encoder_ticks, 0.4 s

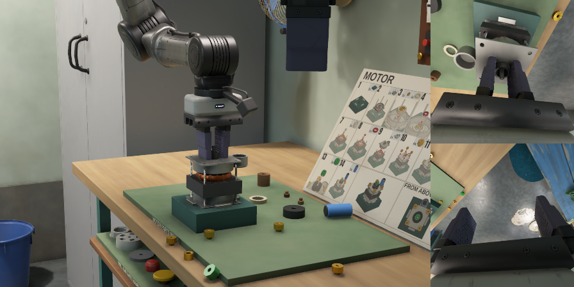R joints 52 61 -60 122 73 -95 55, 420 -300 361, 0 0 -100, 0 -100 0, 94. L joints 7 43 -54 123 30 -90 1, 271 196 143, 0 0 -100, -86 -51 0, 22. Torso joints 590. Base. Camera 400 -1014 418, -10 97 -21, 99 10 0
2636,2746,1363,3436,2875,967,2677,94,2131,2537,1437,3451,2392,1022,2059,22,590,0,0,2048

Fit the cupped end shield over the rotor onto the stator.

2636,2746,1363,3436,2875,967,2676,94,2127,2533,1433,3435,2384,1036,2054,13,590,0,0,2048
